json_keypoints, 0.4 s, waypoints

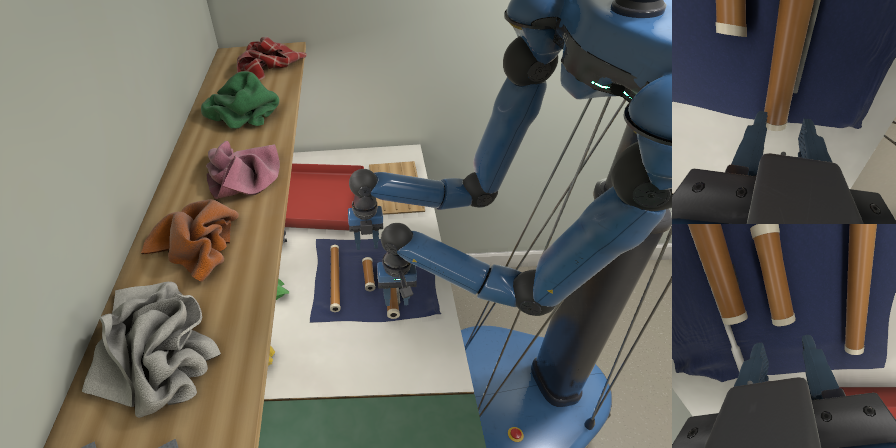R 462 -248 837, 0 0 -100, 99 -13 0, 40. L 425 -42 821, 0 0 -100, -99 17 0, 37. Base. Camera 630 750 1855, -6 -73 -68, -98 16 -8
{"right": {"points": [462.4, -247.9, 956.7, 432.1, -243.9, 836.8, 491.7, -251.8, 836.5]}, "left": {"points": [425.1, -42.1, 940.9, 396.9, -37.1, 820.9, 453.3, -46.7, 820.9]}, "base": [0.0, 0.0, 0.000]}

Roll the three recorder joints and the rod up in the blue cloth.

{"right": {"points": [473.6, -174.5, 951.2, 443.3, -170.5, 831.3, 502.9, -178.4, 831.1]}, "left": {"points": [352.2, -36.5, 941.1, 324.9, -32.5, 821.2, 378.5, -41.7, 821.0]}}
